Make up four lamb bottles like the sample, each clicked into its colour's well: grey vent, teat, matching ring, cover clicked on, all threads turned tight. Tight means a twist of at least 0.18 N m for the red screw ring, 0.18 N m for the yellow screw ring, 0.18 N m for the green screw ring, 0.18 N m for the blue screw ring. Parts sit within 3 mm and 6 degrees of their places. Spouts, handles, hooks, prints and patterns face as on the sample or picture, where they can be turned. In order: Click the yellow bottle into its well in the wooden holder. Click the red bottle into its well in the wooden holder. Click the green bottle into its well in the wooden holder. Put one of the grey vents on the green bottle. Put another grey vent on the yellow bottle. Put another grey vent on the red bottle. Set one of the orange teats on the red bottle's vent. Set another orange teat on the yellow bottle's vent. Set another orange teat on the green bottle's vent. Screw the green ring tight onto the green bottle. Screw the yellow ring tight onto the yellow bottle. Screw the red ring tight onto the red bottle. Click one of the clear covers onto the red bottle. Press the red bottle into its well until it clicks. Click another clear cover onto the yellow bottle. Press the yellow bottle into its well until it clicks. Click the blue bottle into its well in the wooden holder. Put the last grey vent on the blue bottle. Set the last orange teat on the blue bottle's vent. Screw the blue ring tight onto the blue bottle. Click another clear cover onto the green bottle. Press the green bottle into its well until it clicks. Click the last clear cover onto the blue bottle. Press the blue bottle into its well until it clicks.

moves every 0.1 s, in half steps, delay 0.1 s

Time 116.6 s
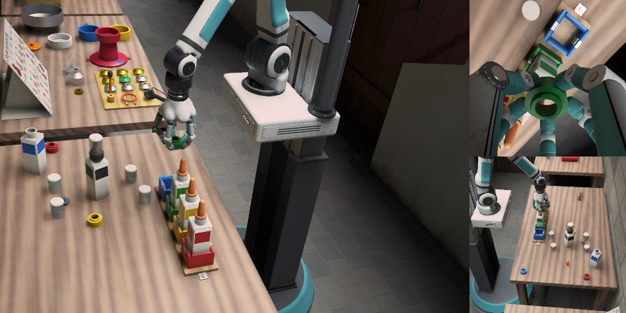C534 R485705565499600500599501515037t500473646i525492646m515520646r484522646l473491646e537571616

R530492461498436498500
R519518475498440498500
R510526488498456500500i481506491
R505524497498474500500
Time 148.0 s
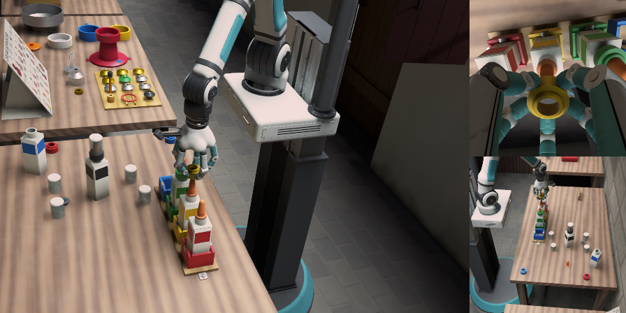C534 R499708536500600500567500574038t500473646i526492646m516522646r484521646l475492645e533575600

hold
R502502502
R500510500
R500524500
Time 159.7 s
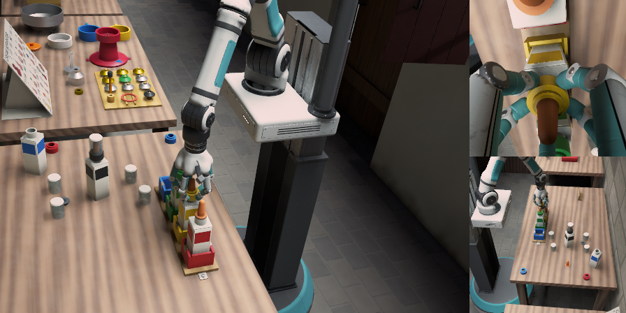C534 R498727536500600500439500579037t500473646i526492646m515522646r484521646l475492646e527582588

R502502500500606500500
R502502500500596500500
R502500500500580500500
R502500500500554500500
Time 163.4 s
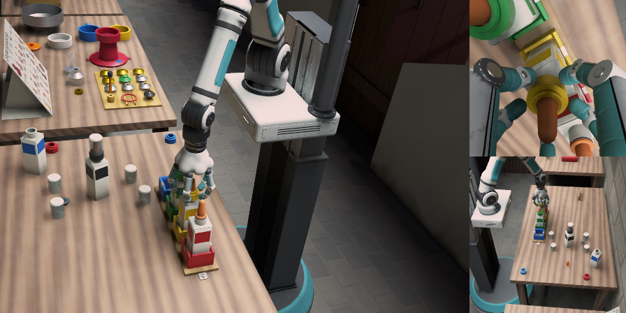C534 R499727535500600500561500420049t500467646i531490646m519526647r481526647l469490646e527581588

R502496502500464500500
hold
hold
hold
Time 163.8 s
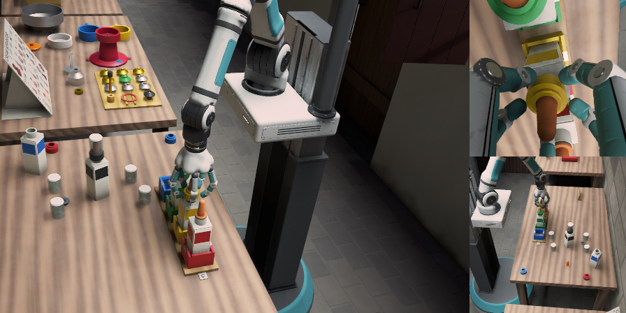C534 R499727535500600500568500427049t500467646i531490646m519526647r481526647l469490646e527581588

R500500502500494500500t500503500i497501500m498497500r503497500l503501500
R500500502500488500500t500504500i496501500m497496500r503496500l504501500
Rt500504500m497496500r503496500
R502500502500506502500t500504500i496502500m497496500r503495500l504501500
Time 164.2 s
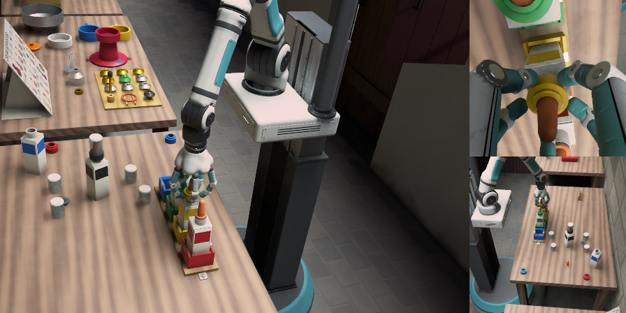C534 R499727535500600500572500431042t500471647i528491646m517523647r483524647l472491646e527582588

R502500502500528502500t500499500i496502500m497496500r503495500l504501500
R502500502498550500500t500499500i501500500m500500499r500499500l501500500
R501500504498576500500t500506497i493503497m495493496r505493496l507502497
R501502504500596500500t500513495i485505493m491488493r510487492l514505493
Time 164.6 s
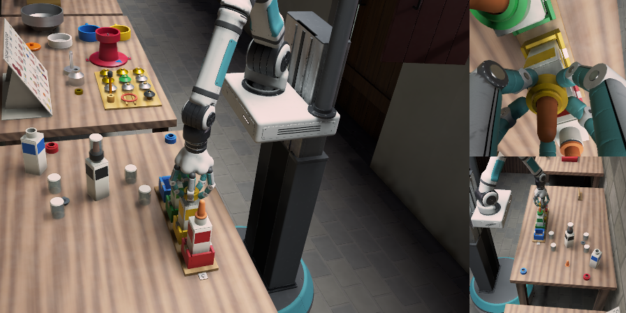C534 R499727535500600500533500406039t500471646i527491646m516522646r484522647l473492646e527581588

R501504504500604500500t500516493i479507489m486482489r514481488l521506489
R501504504500606500500
R502504502500606498500
R502504502500606498500i482506491
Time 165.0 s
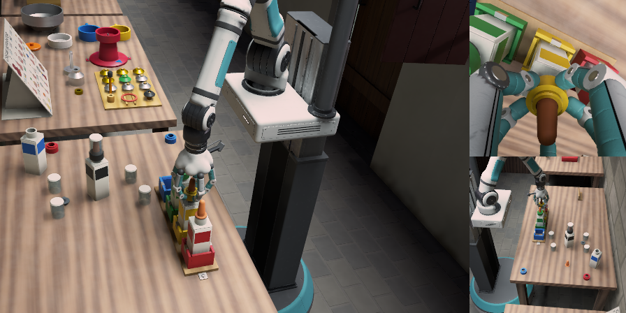C534 R498727535500600500456500410037t500473646i525491646m515521646r485522646l474492646e527582588

R501504504500606500500r512481489
R501504504500606500500
R501504504500606500500
R503504505500606500500
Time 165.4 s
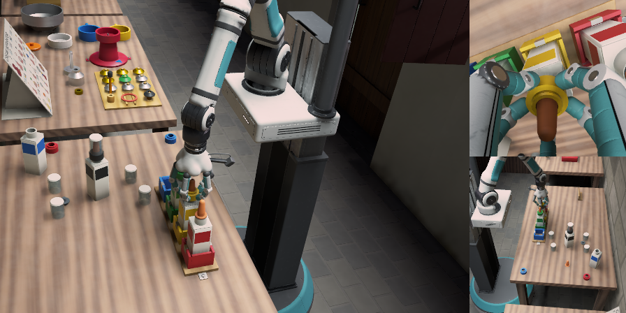C534 R498728535500600500408500460037t500473646i525491646m516521646r485522646l474492646e527582587

R504504503500606500500
R504504503498606500500
R504504503498606500500i482509491m485485490l519504491
R502506502500604500500
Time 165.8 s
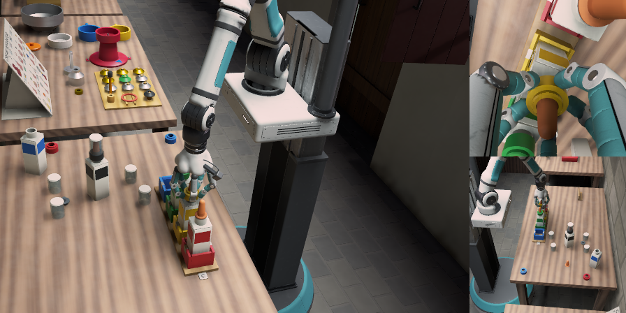C534 R498728535500600500407500538038t500473646i524488646m519519646r488524646l474496645e527582588

R502506502500590500500i484513491m481487490r507478489l520499492
R504504503500572498500i487518491m479490490r502476490l522493492
R504504503500554498500i488520491m477492490r500474490l523489491
R504504503500540500500i488521491l523487491
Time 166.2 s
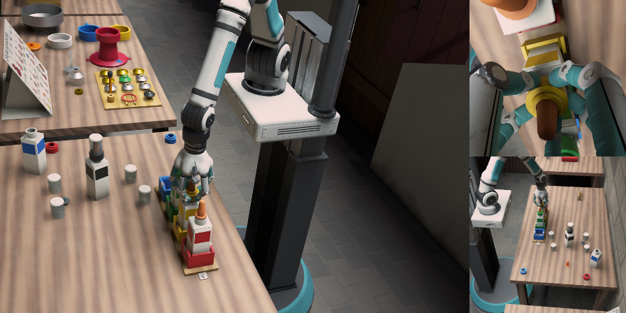C534 R498728535500600500440500580037t500473646i522486645m521516645r491525646l473500645e526582587

R504504503500524500500i489521491m475494490r498473490l523486491
Ri488520491r498473489l524486490
hold
Rt500514493i488519491m475494490r498473489
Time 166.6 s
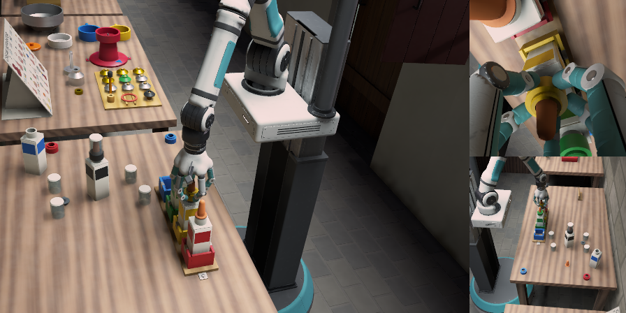C534 R498728535500600500447500585036t500473646i524491645m518517645r489524646l472497645e526582587

hold
Rt500511495i489509493m484492492r503480491l519494492
Rt500504498i496503498m495497498r501493498l507498498
Rt500499500i500498500m501499500r501500500l500501500
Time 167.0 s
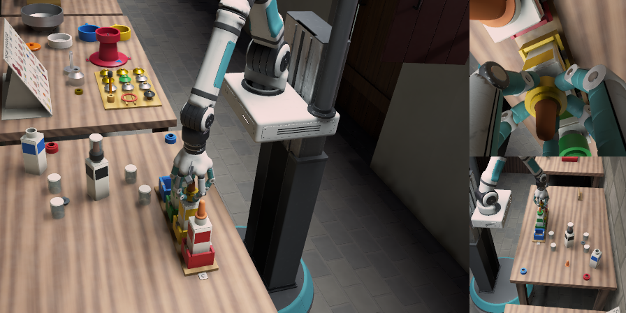C534 R498728535500600500447500585038t500472646i525491645m518518646r489525646l472497646e526582587

Rm501500500r499500500
Rt500499500i500499500r499500500l499499500
R504504503t500499500i500499500m500501500r498500500
Rt500497500i502499500m501502500r497501500l497498500
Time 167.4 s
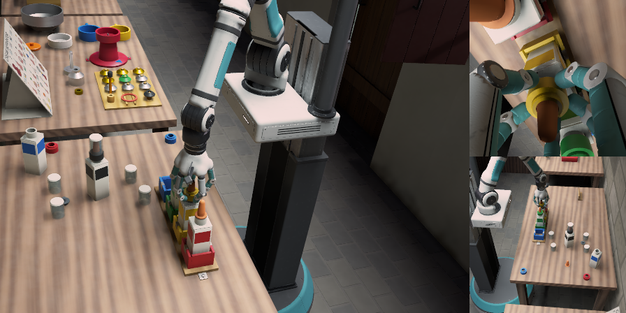C534 R498728535500600500449500586041t500471646i526490646m521519646r489527646l470497646e526582587

Rt500493500i507498500m503508500r492505500l494495500
Rt500490501i513497500m504513500r488508500l491493501
Rm504513500r491506500l493493501
Ri507499500m502507500r494503500
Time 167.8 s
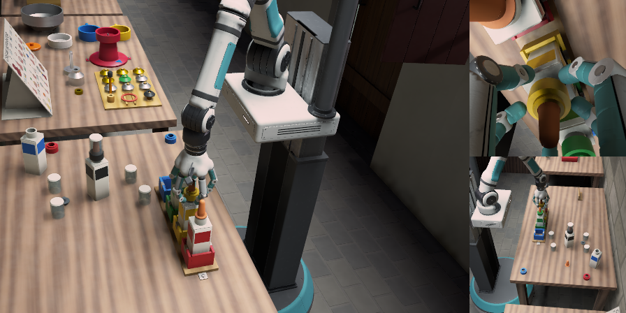C534 R499729535500600500449500586061t500462647i536487646m524530646r479533646l463491646e526582587

Rt500498500i502500501l498497500
Rm499500500
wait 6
R502486502498498500500
R502470502498496500500
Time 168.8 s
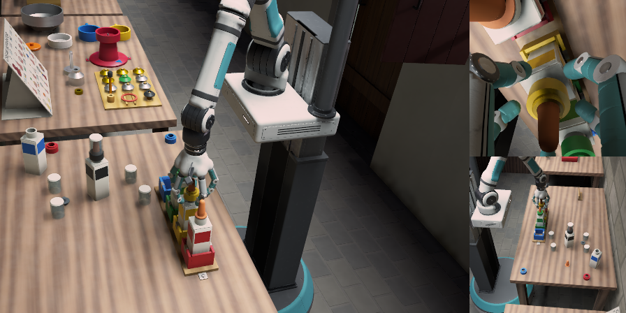C534 R499728535500600500448500585064t500460647i538487647m524533646r476533646l461488646e527582588

R499442504500496500500
R499418508
R489408516500496500500
R474412530500490500500
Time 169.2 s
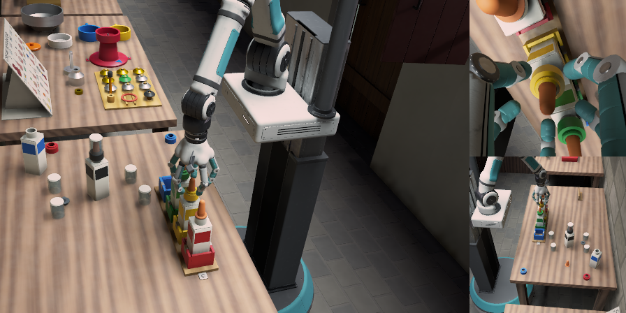C534 R498714536500600500446500584064t500460647i538487647m524533646r476533646l461488646e532576599

R450440552502482500500
R431476569502476500500
R421506579500472500500
R416522584500470500500
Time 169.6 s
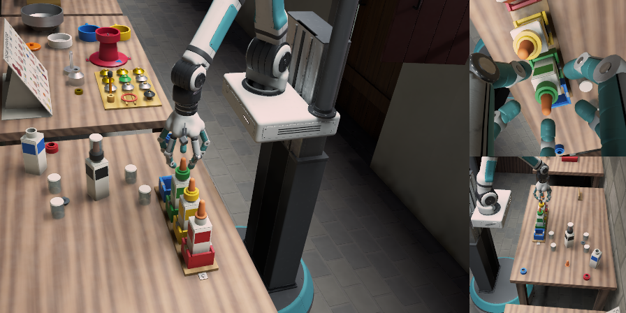C534 R486704548500600500434500575064t500460647i538487647m524533646r476533646l461488646e532573608

R413528588502468500500
R413530590502468502500
R413530590500468502500
R413530588500470502500
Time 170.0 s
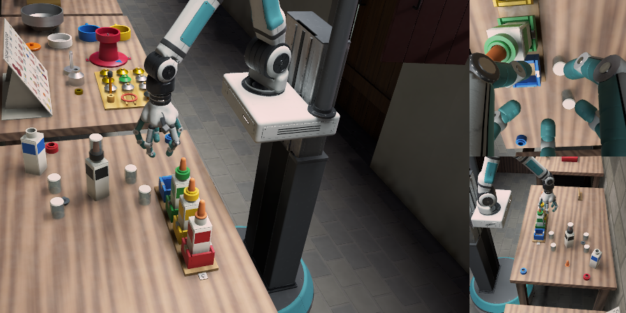C534 R467710567501600500418501558064t500460647i538487647m524533646r476533646l461488646e522575610

R411530587502470502500
R413530588502468502500
R413530588502468502500
R413530590502468502500
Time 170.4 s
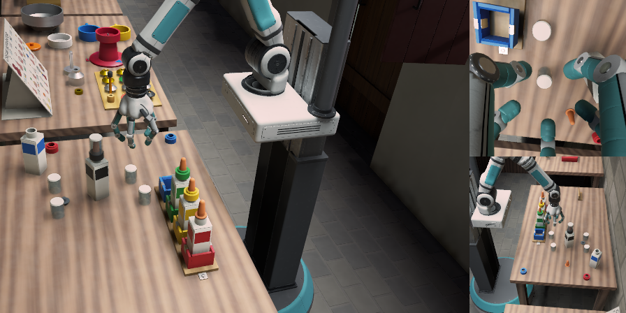C534 R447717586500600499407501537064t500460647i538487647m524533646r476533646l461488646e509580613

R411530587502468502500
R411530587500470502500
R408530583500470500500
R404530578502468500500
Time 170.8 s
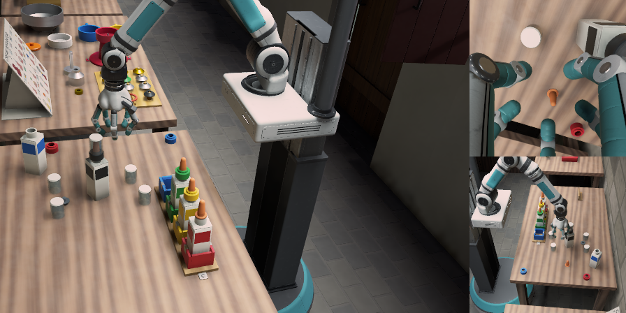C534 R428724604501600499401501514064t500460647i538487647m524533646r476533646l461488646e494588619

R400530569502468502500
R397528563502468502500
R392528556500468502500
R389528549500468502500
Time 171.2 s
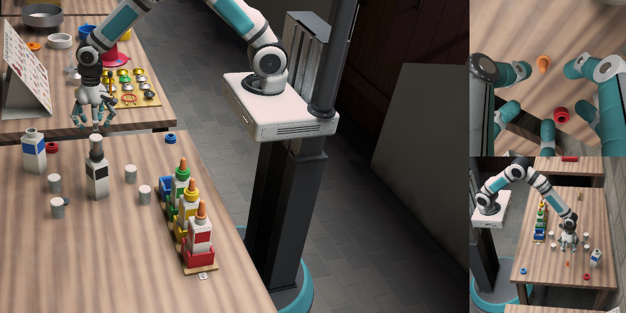C534 R405730619501600500401501489064t500460647i538487647m524533646r476533646l461488646e479602625

R390530545502470502500
R393532540502470502500
R404546533500468502500
R420562528500468502500
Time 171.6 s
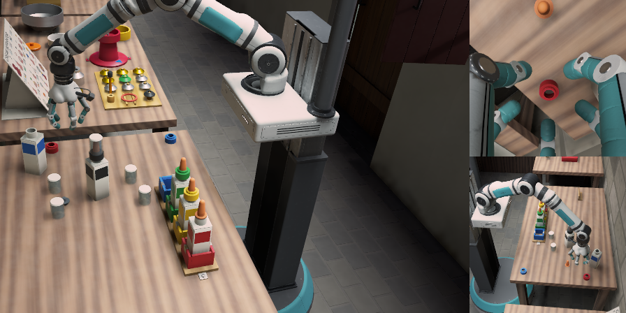C534 R379739630501600500407501463064t500460647i538487647m524533646r476533646l461488646e466624629

R442574520500470502500
R463582514502472502500
R481570505501478504500
R494548499499486504500
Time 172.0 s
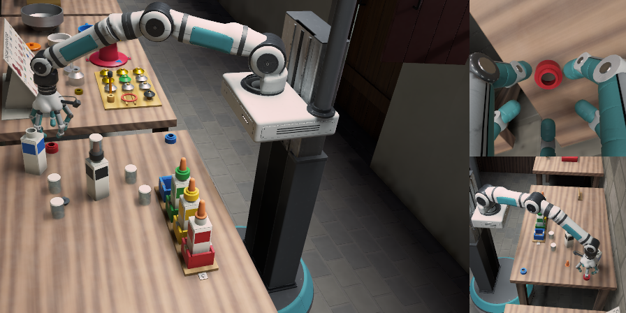C534 R369754633501600500416501446064t500460647i538487647m524533646r476533646l461488646e460647630

R500522498500494502500
hold
R502500498
hold
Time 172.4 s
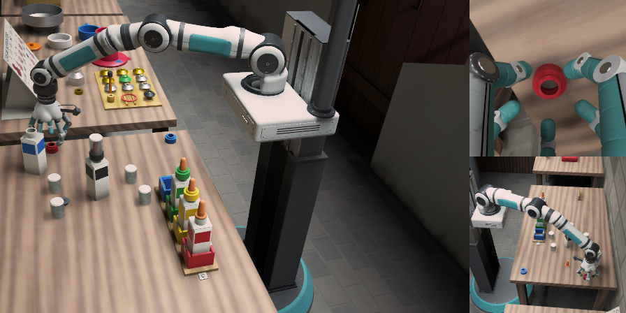C534 R369759633500600500418500442064t500460647i538487647m524533646r476533646l461488646e460650630

hold
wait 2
R504496499
hold
hold
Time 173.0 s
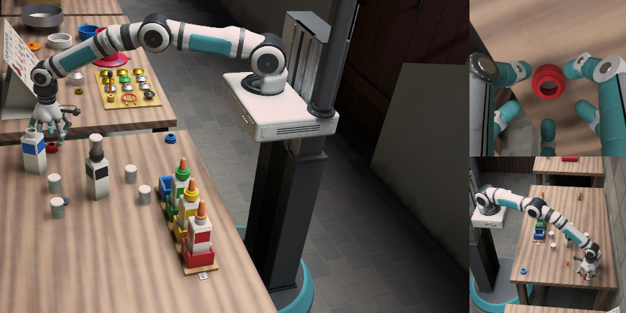C534 R369759633500600500418500442064t500460647i538487647m524533646r476533646l461488646e460649630

R502500498i499501500m500501500
R500506498t500504500i496502500m498498500r502497500l503501500
R500516500t500505500i495502500m498497500r502496500l504501500
R502528500t500505500i495502500r502496500l504501500
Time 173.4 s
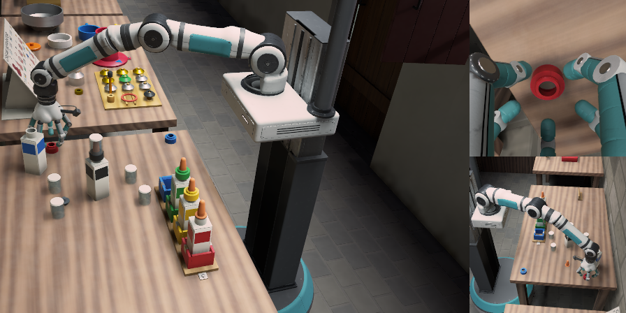C534 R369760632500600500418500442062t500462647i536488647m523532646r477532646l462488646e460652630

R502534500t500505500i495502500m498497500r503496500l504501500
R502530498t500505500i495502500m498497500r503496500l504501500
R500520500t500505500i495502500m498497500l504501500
R502508500t500505500i495501500m498497500r503496500l504501500
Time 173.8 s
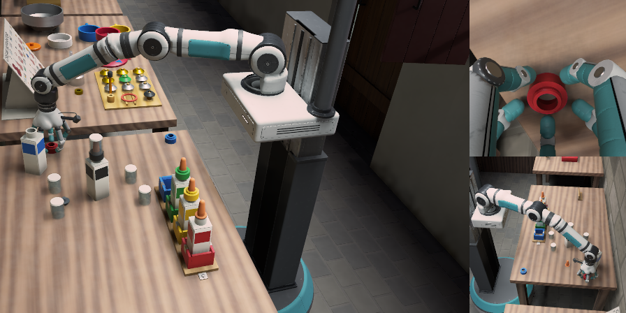C534 R369767632500600500418500442050t500469647i530491647m521528646r480527646l468490646e460658630

R504502501t500505500i494501499m498497500r503496500l504501500
Rt500505500i494501499m498497500r503496500l504501500
Rt500505500i495502500m498497500r503496500l504501500
Rt500499500i501500500m498497500r500500499l504501500
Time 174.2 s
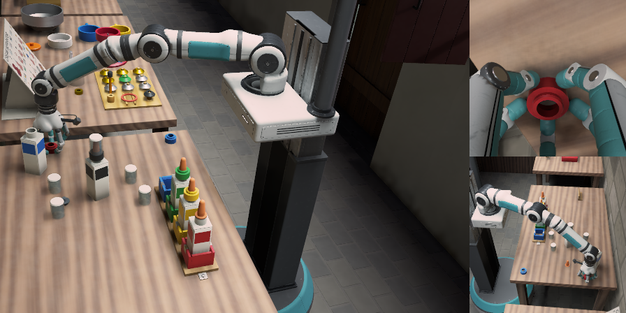C534 R369768632500600500418500442042t500473647i526492647m518525646r482524647l472491646e460658630

Rt500499499m498497500r500500499l504501500
R502496500t500502499i498500499m500501500r501498499l501500500
R502486500t500509497i489503496m495494497r506491497l508503497
R504472501500498500500t500514495i481506492m491488493r511485493l515505492
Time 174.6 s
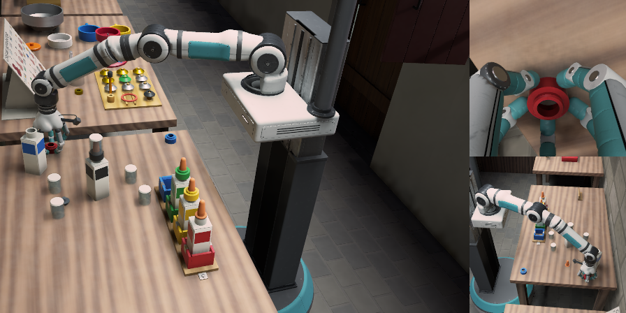C534 R369768632500600500418500442042t500473647i526492647m518524647r482525647l473491647e460658630

R511448498500494500500t500517492i477507488m487482489r515480488l521507488
R523432496500490500500m488483490l520507489
R544438492500478500500t500515493i479506489
R567456488500466500500r514481489
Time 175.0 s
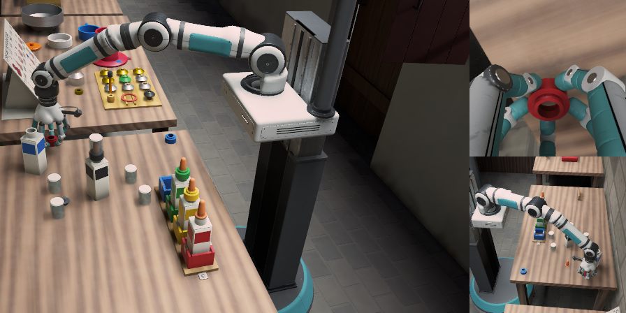C534 R372756632500600500422500437038t500476646i524493646m517523646r483523646l475492646e461640630

R584464485500458500500l519506490
R595466483500452500500
R603468482500448498500
R605470482500448498500
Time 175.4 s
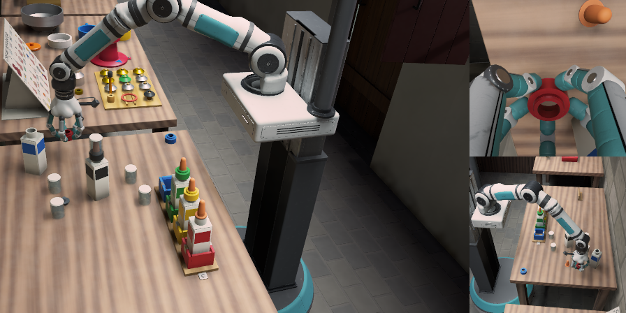C534 R393748628499600500452500412038t500476646i524493646m517523646r483523646l475492646e470617628

R605470480500448498500
R603468480500448498500
R600468477500446498500m487484491r515481489l518507491
R597470471500446498500
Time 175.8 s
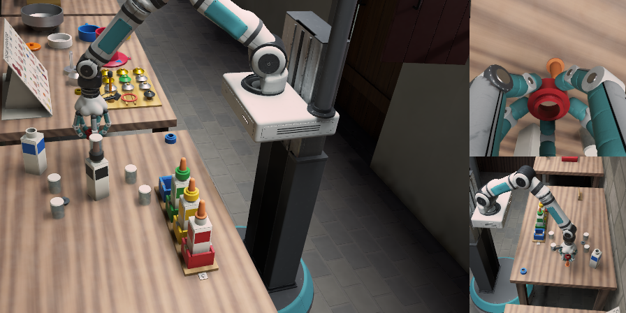C534 R416741623499600500490500400038t500476646i524493646m517523646r483523646l475492646e481600625

R592470464500448498500
R585468457500448498500
R579466445498448498500
R572466438498448498500
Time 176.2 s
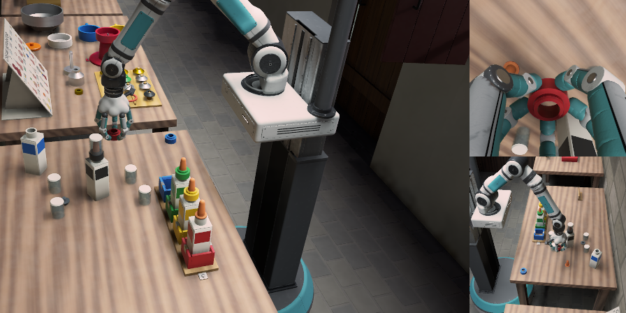C534 R432736615499600500526500403038t500476646i524493646m517523646r483524647l475492646e493589621

R567466431500448500500
R563466422500448500500
R559466419500448498500
R557466419498448498500i479507489r516482488
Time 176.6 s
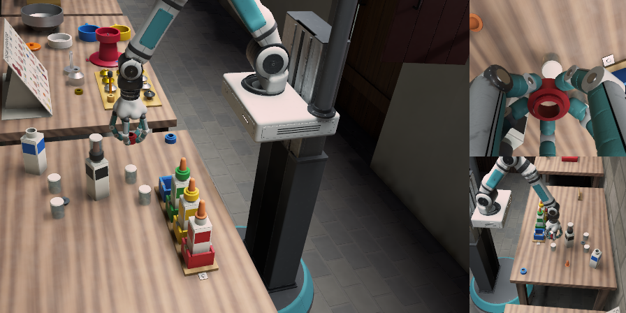C534 R448727596500600501565501424038t500476646i524493646m517523646r483524647l475492646e505582614

R558466417498448500500
R560466417498446500500
R559464419498446498500
R557464419498448498500
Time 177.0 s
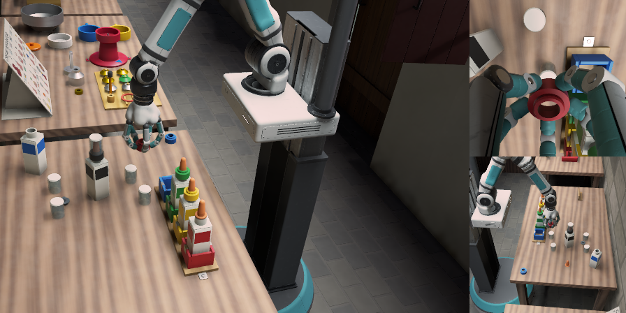C534 R461720578500600500590500457038t500476646i524493646m517523646r483524647l475492646e516577609

R557466419498448500500
R560466417498448500500
R560464417500448500500
R557464419500448500500
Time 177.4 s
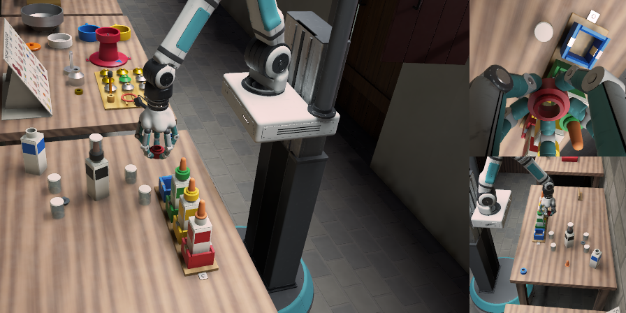C534 R473714561499600500600501491038t500476646i524493646m517523646r483524647l475492646e525575606

R557464419498448498500
R557464419498448498500
R557466419498448498500
R557466419498448498500
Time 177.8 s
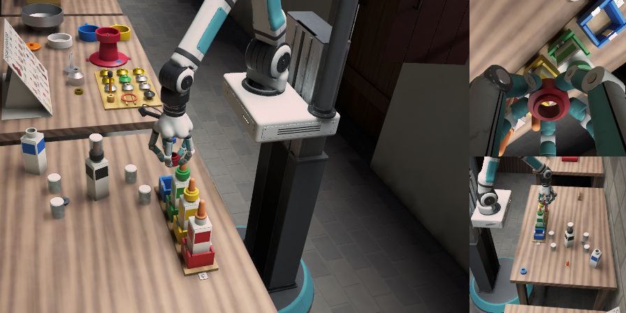C534 R487705541500600500594500535038t500476646i524493646m517523646r483524647l475492646e531575603

R557466419498448500500
R558466417498448500500
R557474421500450500500l517507492
R554486426500452498500
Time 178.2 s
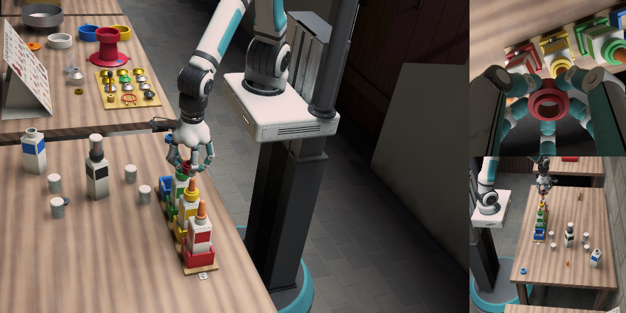C534 R498699524499600500576500565038t500476646i524493646m517523646r483524647l475492646e534576597

R543512441498462498500
R528542460498474500500
R514548480498486500500m486485490r516481487l517507491
R507538495498494500500
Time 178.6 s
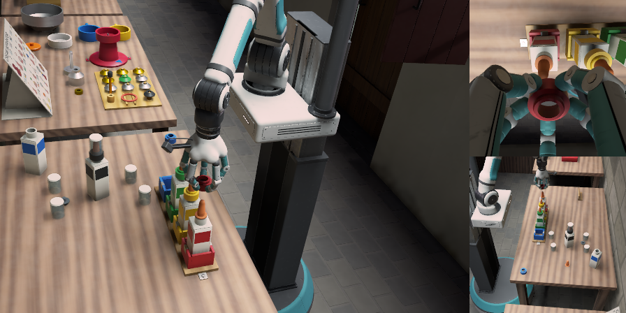C534 R506704512500600501556500583038t500476646i524493646m517523646r483524647l475492646e534580588

R502520500
hold
hold
R501498504
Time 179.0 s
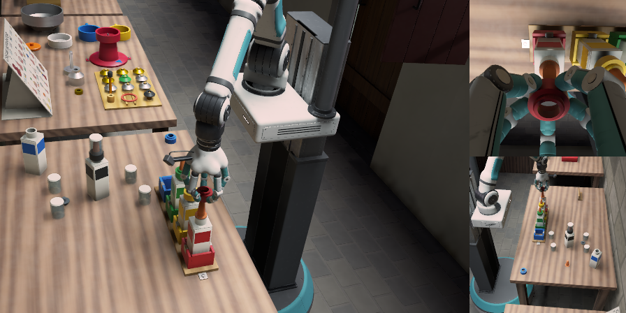C534 R507708512500600500555500583038t500476646i524493646m517524646r483524647l474492646e533581586

hold
hold
R499500506
hold
R501498504
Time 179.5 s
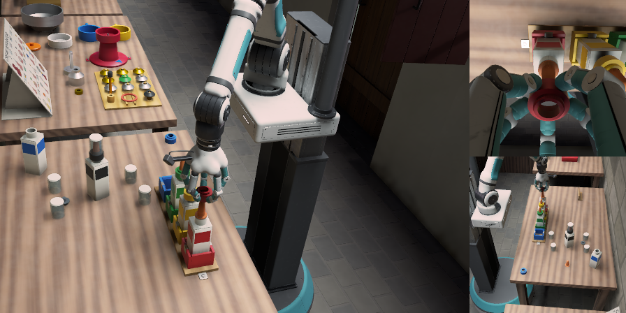C534 R506709512500600500555500583038t500476646i524493646m517524646r483524647l474492646e533581587

hold
hold
R500512502i480508489r517481487
R498528502
R496546499
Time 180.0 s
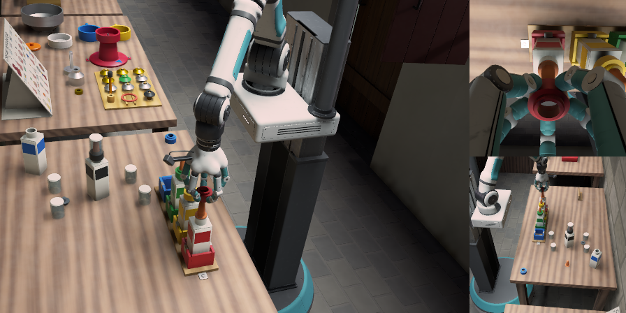C534 R506712512500600500555500583038t500476646i524494646m517524646r483524647l475492646e533582585

R498558500
R500556502
R501544504
R503530505
